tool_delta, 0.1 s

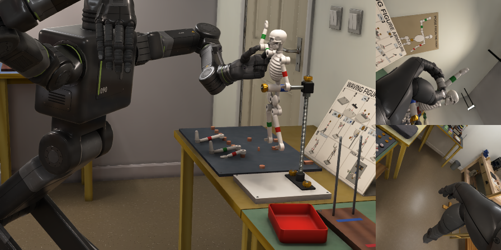R -121 189 1208, 0 100 0, 9 0 -100, 96, tips 15 -12 123, 21 106 124, 4 106 125, -13 107 122, -28 104 102. L 226 229 1794, 18 -57 -80, -98 -1 -22, 22, tips 17 -31 124, 27 -68 126, 12 -68 126, -10 -43 56, -22 -42 51. Base. Camera 617, 1 25 97, 100 -3 0

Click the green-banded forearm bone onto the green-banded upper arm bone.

R499500500500500500500 L499506504499500500484t500499500i498509498m498509498r500500500l500500500 B500500500
